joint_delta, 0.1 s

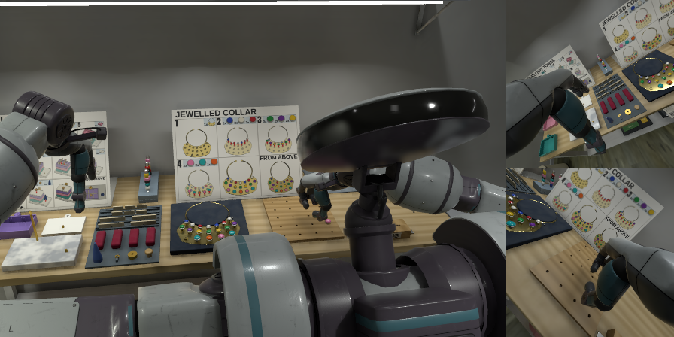R joints 103 50 -69 124 47 -75 54, 708 -100 54, 7 2 -100, 95 30 7, 13, tips 24 35 133, 26 82 135, 9 54 92. L joints 97 94 -40 120 85 -74 29, 603 495 252, 0 0 -100, -100 0 0, 119, tips 21 14 152, 30 -130 154, 6 -130 154. Torso joints 283. Base. Camera -352 283 795, 87 -17 -47, -18 -98 2

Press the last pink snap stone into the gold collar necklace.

R488547506500507527488501t500499500i500500500m500500500 L500499500499499498500500 B500500500
